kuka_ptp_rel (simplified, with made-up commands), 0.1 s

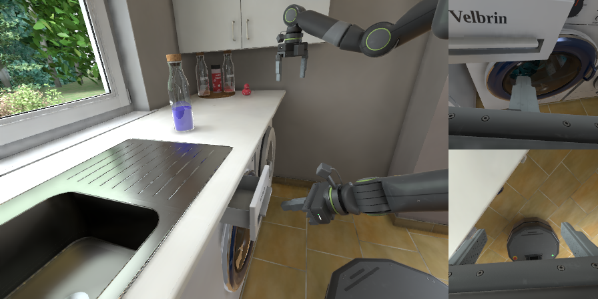R joints 58 -20 59 -5 -115 26, 597 47 987, 0 0 -100, 0 -100 0, 110. L joints -39 -3 92 -103 -16 -62, 258 333 693, 76 42 -50, 52 -85 7, 0. Torso joints 765. Camera -103 665 1089, 84 -36 -41, -42 -90 -7

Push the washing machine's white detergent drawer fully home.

L: PTP_REL {A1 -0.86, A2 -0.35, A3 1.84, A4 2.58, A5 -2.43, A6 -2.50}
L: GRIP(0.1)
